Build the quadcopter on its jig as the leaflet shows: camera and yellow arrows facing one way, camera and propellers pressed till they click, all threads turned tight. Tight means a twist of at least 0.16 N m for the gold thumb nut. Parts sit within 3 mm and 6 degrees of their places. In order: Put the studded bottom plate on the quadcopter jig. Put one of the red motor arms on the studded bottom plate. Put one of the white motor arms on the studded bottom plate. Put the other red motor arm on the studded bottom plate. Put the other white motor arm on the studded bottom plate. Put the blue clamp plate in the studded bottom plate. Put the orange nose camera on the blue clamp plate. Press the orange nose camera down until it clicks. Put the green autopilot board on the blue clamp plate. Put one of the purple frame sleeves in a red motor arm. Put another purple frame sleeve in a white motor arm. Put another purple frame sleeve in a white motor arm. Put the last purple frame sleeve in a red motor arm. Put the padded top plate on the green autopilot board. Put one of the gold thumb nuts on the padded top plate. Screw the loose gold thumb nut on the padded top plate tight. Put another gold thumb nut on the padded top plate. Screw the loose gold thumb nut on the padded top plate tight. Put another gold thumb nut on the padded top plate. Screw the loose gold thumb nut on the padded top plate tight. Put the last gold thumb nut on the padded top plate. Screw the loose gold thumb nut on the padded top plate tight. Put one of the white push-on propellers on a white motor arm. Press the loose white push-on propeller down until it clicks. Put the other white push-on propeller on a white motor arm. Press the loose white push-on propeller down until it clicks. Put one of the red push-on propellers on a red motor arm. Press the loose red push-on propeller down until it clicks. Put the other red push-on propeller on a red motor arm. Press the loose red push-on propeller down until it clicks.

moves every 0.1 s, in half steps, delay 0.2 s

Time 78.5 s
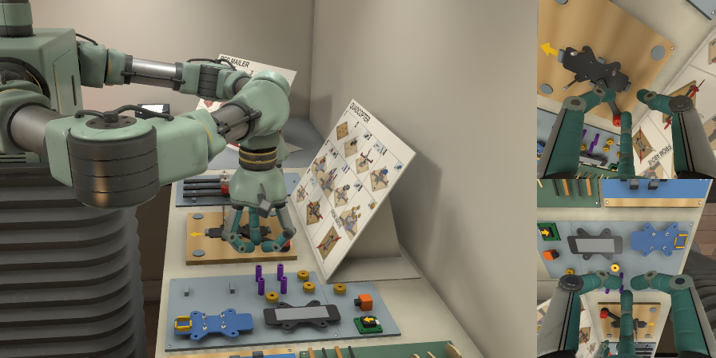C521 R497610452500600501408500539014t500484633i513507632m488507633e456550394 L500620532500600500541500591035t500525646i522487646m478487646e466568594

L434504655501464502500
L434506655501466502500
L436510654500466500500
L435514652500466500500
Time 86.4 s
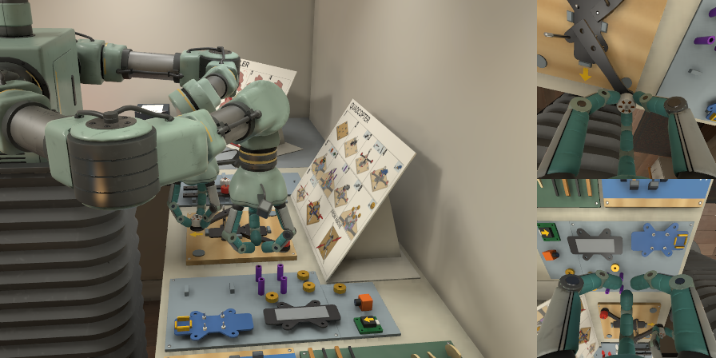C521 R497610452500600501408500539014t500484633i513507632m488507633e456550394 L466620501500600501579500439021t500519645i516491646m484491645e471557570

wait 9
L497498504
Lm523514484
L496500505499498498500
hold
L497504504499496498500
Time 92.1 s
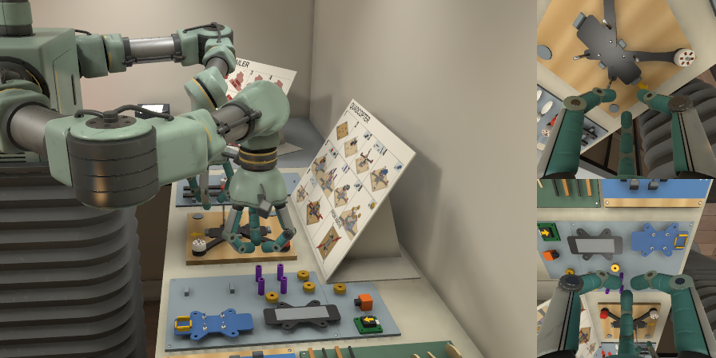C521 R497610452500600501408500539014t500484633i513507632m488507633e456550394 L469621531500600500481500402035t500525647i522487646m478487647e465545600

L508498610502622499500
L509500609502622499500
L508504610502622499500
L509508612501622502500
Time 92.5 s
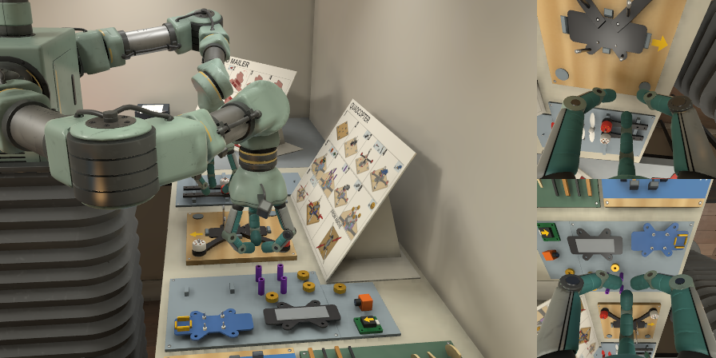C521 R497610452500600501408500539014t500484633i513507632m488507633e456550394 L471621548500600500425500433035t500525647i522487646m478487647e458539614

L508512607501616502500
L508516598501610502500
L507520583500592500500
L504524562502570499500
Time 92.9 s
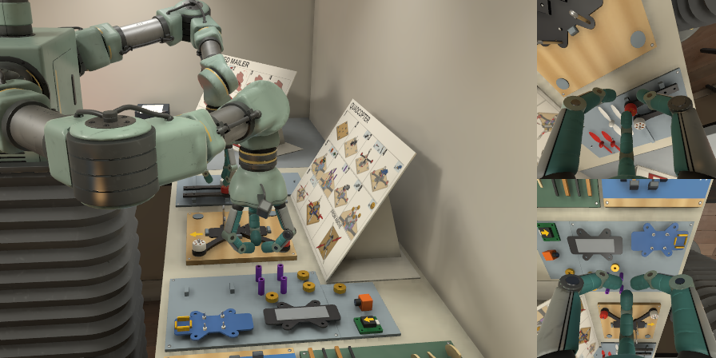C521 R497610452500600501408500539014t500484633i513507632m488507633e456550394 L473622565500600500400500492035t500525647i522487646m478487647e449534625

L501522540502544499500
L500514521502524499500
hold
hold
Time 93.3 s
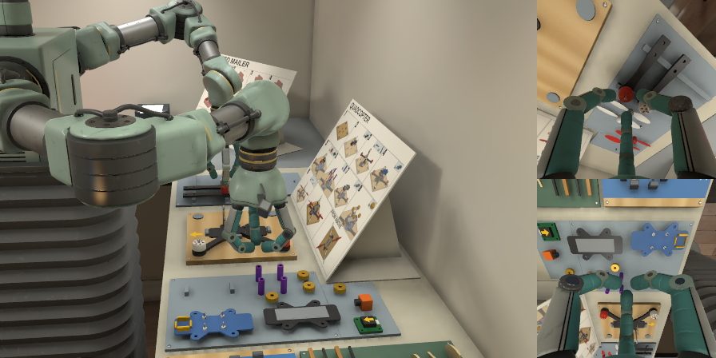C521 R497610452500600500408500539014t500484633i513507632m488507633e456550394 L474626577500600500406500534035t500525647i522487646m478487647e443534631

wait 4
L499498498
hold
hold
L497498499
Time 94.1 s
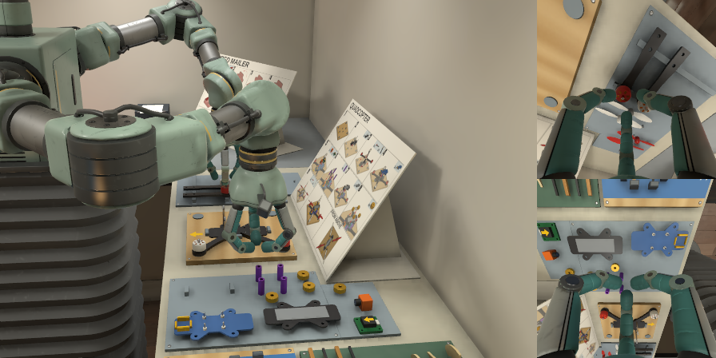C521 R497610452500600500408500539014t500484633i513507632m488507633e456550394 L474627578500600500408500539035t500525647i522487646m478487647e443534632

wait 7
L504514498
L507528496498502501500
L507540496
L504538498
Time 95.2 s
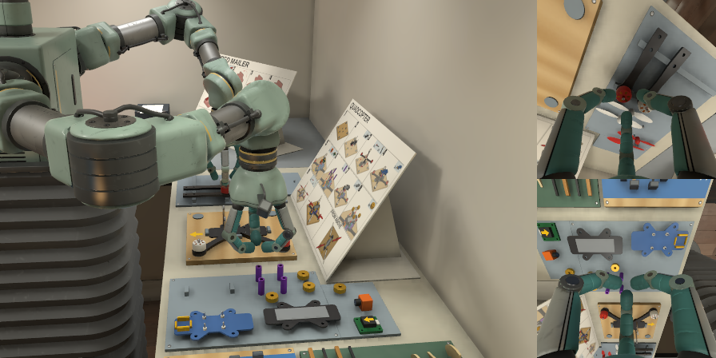C521 R497610452500600500408500539014t500484633i513507632m488507633e456550394 L474627577500600500408500538035t500525647i522487646m478487647e443535631

L500526500
L498514501
hold
Lt500496500i497502501m504502500
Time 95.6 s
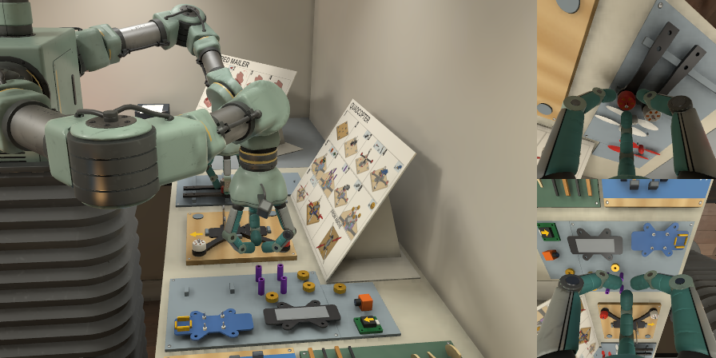C521 R497610452500600500408500539014t500484633i513507632m488507633e456550394 L475633577499600500408499539035t500525647i522487646m478487647e445539630

Lt500488500i491505501m510506500
Li490506500m510506500
Lt500497498i496502498m504502498
Lt500491494i487508492m513507492
